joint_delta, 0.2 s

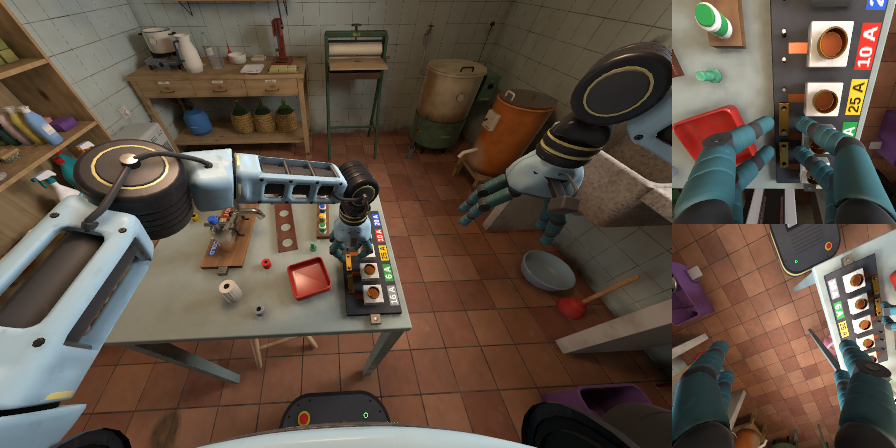R joints 112 77 -90 117 105 -106 -25, 388 -322 254, 0 0 -100, 38 93 0, 112, tips 19 -66 131, 19 66 131, -19 66 131, -19 -66 131. L joints 99 1 -111 78 -76 72 -18, 456 -55 73, 0 1 -100, -1 -100 -1, 21, tips 19 19 131, 19 -18 132, -19 -19 132, -19 19 131. Torso joints 711. Base. Head -3 49. Camera 132 -6 558, 66 -3 -75, -5 -100 0

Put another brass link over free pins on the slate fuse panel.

R500501500500500500500500 L500500500500500500500501t500500501i500501500m500500500r500500500 B500501497
